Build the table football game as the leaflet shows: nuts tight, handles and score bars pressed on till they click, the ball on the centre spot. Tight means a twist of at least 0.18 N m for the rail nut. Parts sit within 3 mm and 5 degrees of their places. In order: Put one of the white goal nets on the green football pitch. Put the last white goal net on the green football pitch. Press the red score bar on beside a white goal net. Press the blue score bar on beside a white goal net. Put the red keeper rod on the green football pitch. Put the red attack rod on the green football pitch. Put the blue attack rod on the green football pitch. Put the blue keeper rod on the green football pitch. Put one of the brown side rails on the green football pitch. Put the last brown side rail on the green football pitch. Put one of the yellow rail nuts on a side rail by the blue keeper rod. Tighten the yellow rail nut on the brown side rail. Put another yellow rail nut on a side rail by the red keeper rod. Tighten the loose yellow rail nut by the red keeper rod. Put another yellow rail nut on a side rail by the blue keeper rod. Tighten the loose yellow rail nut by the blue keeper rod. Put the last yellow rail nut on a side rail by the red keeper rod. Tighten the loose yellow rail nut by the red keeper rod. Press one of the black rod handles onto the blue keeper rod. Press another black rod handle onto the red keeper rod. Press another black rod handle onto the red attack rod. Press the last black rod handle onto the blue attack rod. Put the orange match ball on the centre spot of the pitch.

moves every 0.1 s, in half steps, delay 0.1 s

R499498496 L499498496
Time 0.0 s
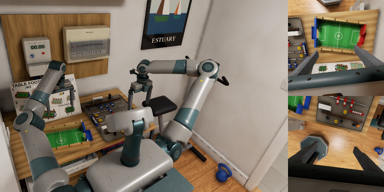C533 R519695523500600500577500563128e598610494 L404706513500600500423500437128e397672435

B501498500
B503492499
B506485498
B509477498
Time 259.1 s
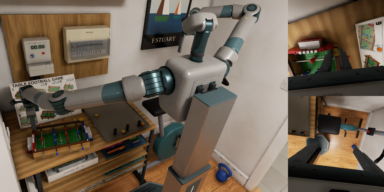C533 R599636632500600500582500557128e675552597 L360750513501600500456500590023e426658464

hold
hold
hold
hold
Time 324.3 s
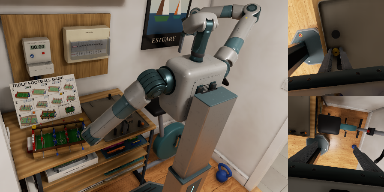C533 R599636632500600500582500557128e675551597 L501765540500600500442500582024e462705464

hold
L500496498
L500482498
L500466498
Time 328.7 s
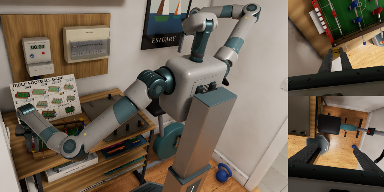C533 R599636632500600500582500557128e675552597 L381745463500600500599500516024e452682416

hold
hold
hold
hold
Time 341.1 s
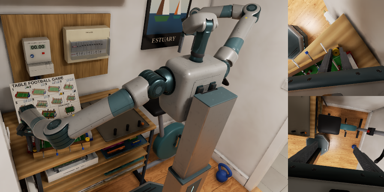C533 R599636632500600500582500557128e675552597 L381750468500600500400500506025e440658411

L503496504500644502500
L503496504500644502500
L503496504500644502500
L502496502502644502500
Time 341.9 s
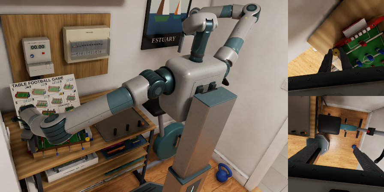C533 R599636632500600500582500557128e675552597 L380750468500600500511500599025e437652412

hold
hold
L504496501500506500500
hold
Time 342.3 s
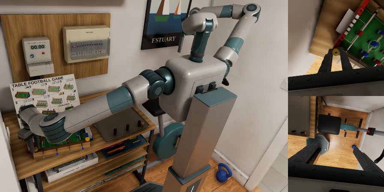C533 R599636632500600500582500557128e675552597 L380750468500600500541500591025e437651411

hold
hold
hold
hold
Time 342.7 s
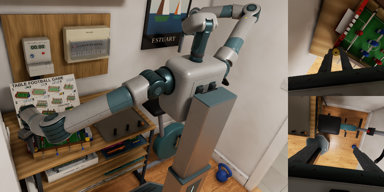C533 R599636632500600500582500557128e675552597 L380750468500600500542500591025e437651411

L504496501500498500515
L504496501500498500510
hold
L502496498
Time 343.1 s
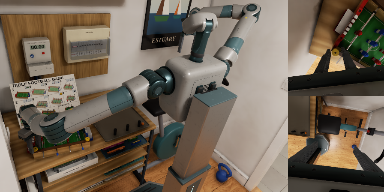C533 R599636632500600500582500557128e675552597 L381749468500600500542500591035e437651412

L501498496500482500500
L502498498500442500500
L502498498500400500500
L504498499500372500500
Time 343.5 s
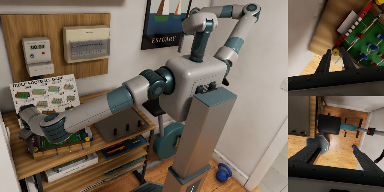C533 R599636632500600500582500557128e675552597 L380749468500600500525500597035e437651412

L504498499500360500500
L504496499502358500500
L502496500500356500500
L502496498500356500500
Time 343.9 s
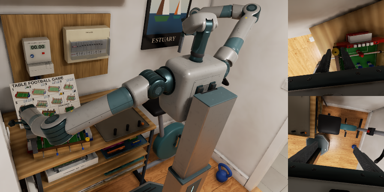C533 R599636632500600500582500557128e675552597 L381749468500600501450500587035e438653411

L502498498500356498500
L502498498500356500500e510528502
L502498500500356500500
L504498499500356500500
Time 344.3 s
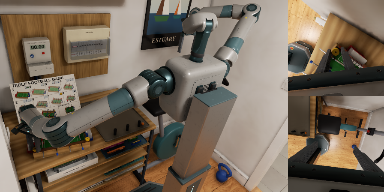C533 R599636632500600500582500557128e675551597 L380749468500600501403500523035e439655411

L504498499500356500500
L504498499500356498500
L502496500500356500500
L502496500500356500500
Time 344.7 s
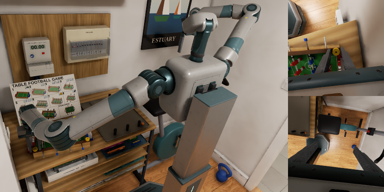C533 R599636632500600500582500557128e675551597 L381749468500600500417500445035e441660411

L502498500500356500500
L504498497500356498500
L504498497500356498500
L502496498500358500500
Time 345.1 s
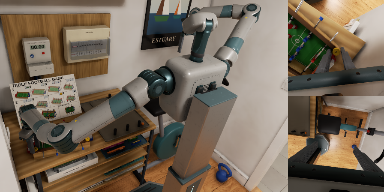C533 R599636632500600500582500557128e675551597 L381749468500600500483500401035e443665412

L502498500500358500500
L502498500500356500500
L504498499500356500500
L502498500500356500500
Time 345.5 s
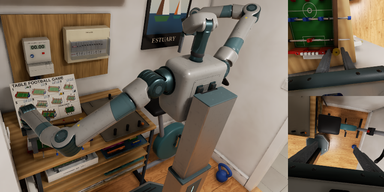C533 R599636632500600500582500557128e675551597 L380749468500600501560500420035e445671413

L502498500500356500500
L502498500500356500500
L504498499500374500500
L504498497500416500500
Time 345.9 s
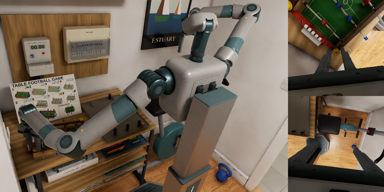C533 R599636632500600500582500557128e675551597 L380749468500600501598500479035e449679417

L502500498
L502498498498484500500
hold
L502498500
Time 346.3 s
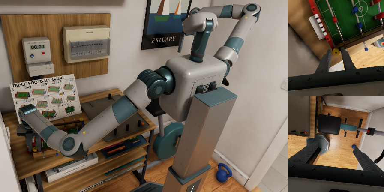C533 R599636632500600500582500557128e675551597 L381749468500600500599500516035e451683419

L502498500500500500465
hold
hold
hold
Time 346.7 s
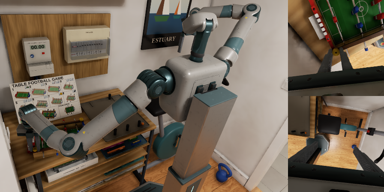C533 R599636632500600500582500557128e675551597 L381750468500600500599500516025e451683419

L502498500500518500500
L502498500500560500500
L502498500500600500500
L502498500500628500500e478452475
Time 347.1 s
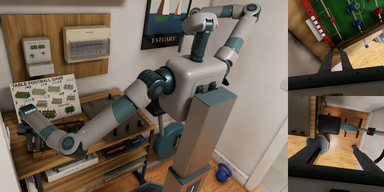C533 R599636632500600500582500557128e675551597 L381750468500600500600500499025e450682419

L502498500500638500500
L502498500500642500500
L502498500500644500500
L502498500502644500500
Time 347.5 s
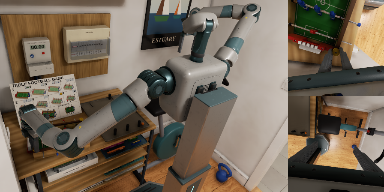C533 R599636632500600500582500557128e675551597 L381750468500600500571500429025e447674415

L502498500502644500500
L502498500502644502500
L500498500500644502500
L500498502500644502500
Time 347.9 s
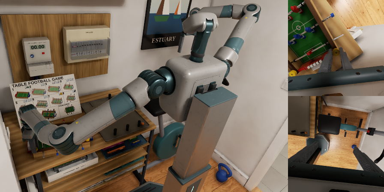C533 R599636632500600500582500557128e675551597 L381750468500600500497500400025e444667413

L500496502500644502500
L500496502500644502500
L500496502502644502500
L500496502502644502500
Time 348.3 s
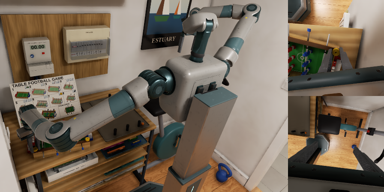C533 R599636632500600500582500557128e675551597 L381750468500600500425500434025e441661412

L502496502502644502500
L502496502500644502500
L502496502500644502500
L502496502500644502500
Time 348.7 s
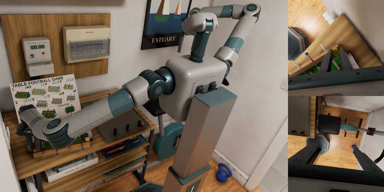C533 R599636632500600500582500557128e675551597 L381750468500600500400500509025e439657411

L503496504500644502500
L503496504500644502500
L503496504502644502500
L502496502502644500500
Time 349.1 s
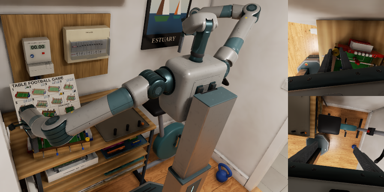C533 R599636632500600500582500557128e675551597 L380750468500600500439500579025e438654411

L502496502502644500500
L504496501502644500500
L504496501502626500500
L504496501502586500500
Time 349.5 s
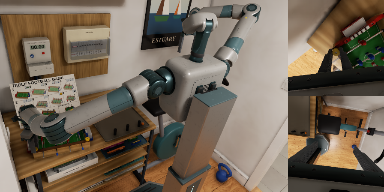C533 R599636632500600500582500557128e675552597 L380750468500600500505500600025e437652412

hold
hold
hold
hold
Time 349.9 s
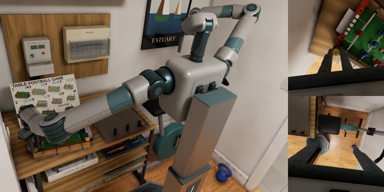C533 R599636632500600500582500557128e675551597 L380750468500600500542500591025e437651412

hold
hold
L504496501502500500515
L504496501502500500510
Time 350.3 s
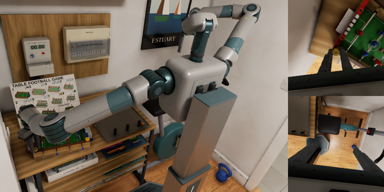C533 R599636632500600500582500557128e675552597 L380750468500600500542500591025e437651412

hold
hold
hold
L502498498500472500500
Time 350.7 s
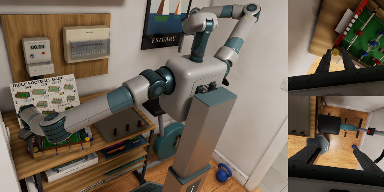C533 R599636632500600500582500557128e675552597 L381750468500600501542499591035e437651412

L502498498500428500500
L502498498500388500500
L502496500500366500500
L504498499498358500500
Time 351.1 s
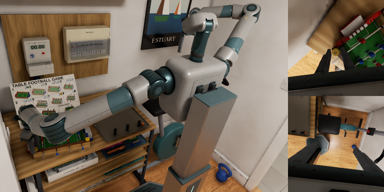C533 R599636632500600500582500557128e675551597 L380750468500600501502499600035e437651411

L502496500498356500500
L502498500500356500500
L502496500500356500500
L504498497500356500500e510526500
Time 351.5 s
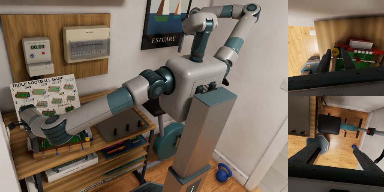C533 R599636632500600500582500557128e675551597 L380750468500600500437500577035e438653411

L504498497500356498500
L504498499500356500500
L502496500500356500500
L502498500500358500500
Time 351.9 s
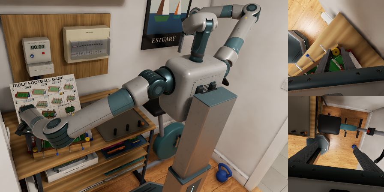C533 R599636632500600500582500557128e675551597 L380749468500600500400500496035e439657411

L502498500500358498500
L502496498500356498500
L502498500500356500500
L504498497500356500500
